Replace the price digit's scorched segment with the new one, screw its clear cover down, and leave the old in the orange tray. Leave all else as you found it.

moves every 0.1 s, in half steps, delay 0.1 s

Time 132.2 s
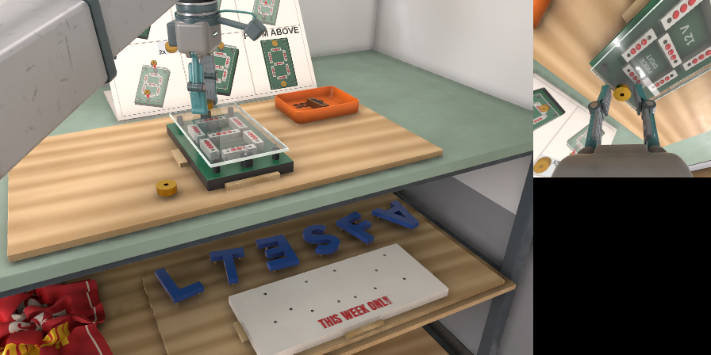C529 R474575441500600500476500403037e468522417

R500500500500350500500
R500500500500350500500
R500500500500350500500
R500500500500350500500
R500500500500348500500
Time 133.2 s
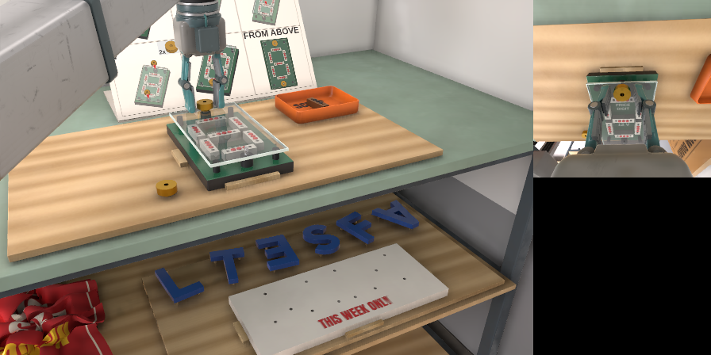C529 R474575441499600500586500552037e468522417

R500500500501350498500
R500500500501350498500
R500500500500350500500
R500500500500350500500
R500500500500350500500
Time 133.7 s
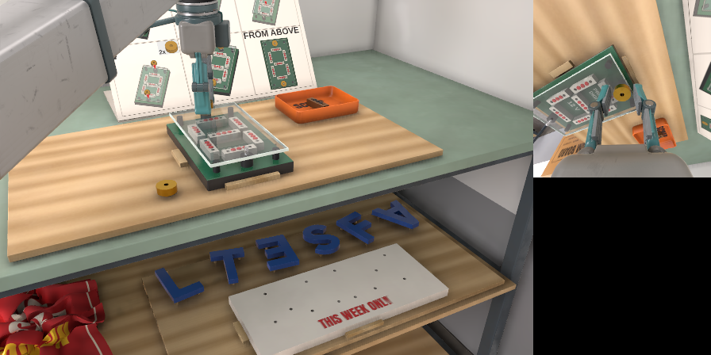C529 R474575441500600500502500600037e468522417

R500500500500350500500
R500500500500366500486
R500500500500448500500
R500500500500544500500
R500500500500614500500
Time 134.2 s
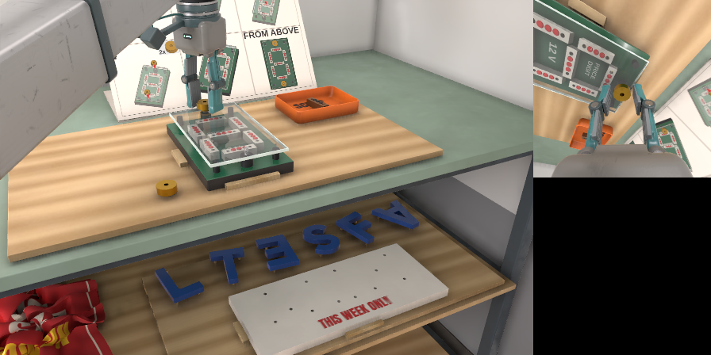C529 R474575441500600500419500559035e468522417

R500500500500642500500
R500500500500648500500
R500500500500650500496
R500500500500650500500
R500500500500650500500
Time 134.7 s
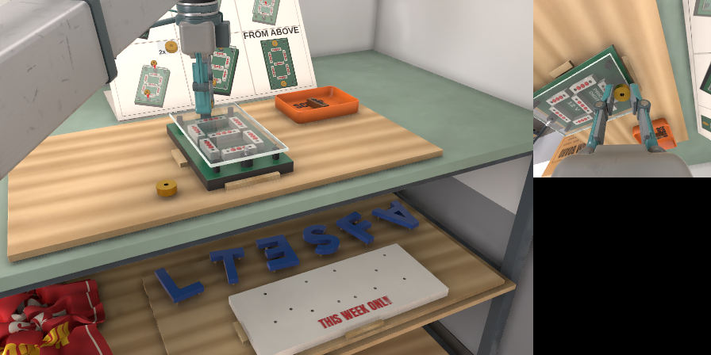C529 R474575441500600500513500599025e468522417

R500500500500650500500
R500500500500650500500
R500500500500650500500
R500500500500650500500
R500500500500652500500
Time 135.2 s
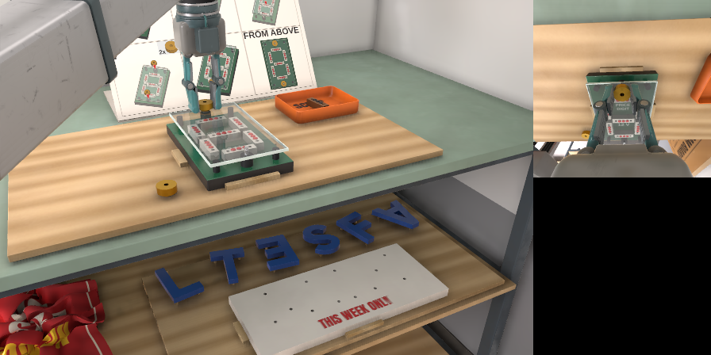C529 R474575441500600500595500531025e468522417

R500500500500652500500
R500500500500650500500
R500500500500650500500
R500500500500650500500
R500500500500642500500
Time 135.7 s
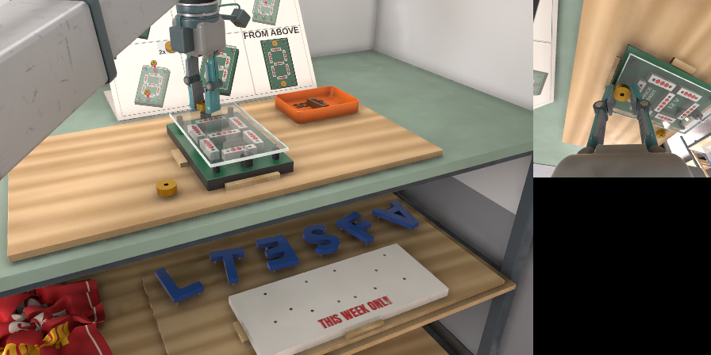C529 R474575441500600500569500428025e468522417

R500500500500602500500
hold
hold
hold
hold
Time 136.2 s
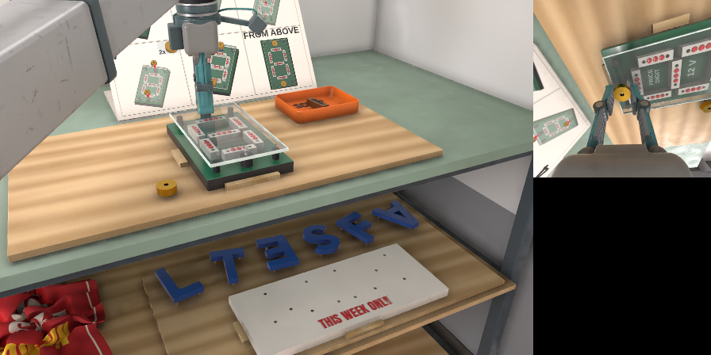C529 R474575441500600500521500402025e467522417

hold
R500500500500538500500
R500500500500574500500
R500500500500602500500
R500500500500608500500
R500500500500612500500
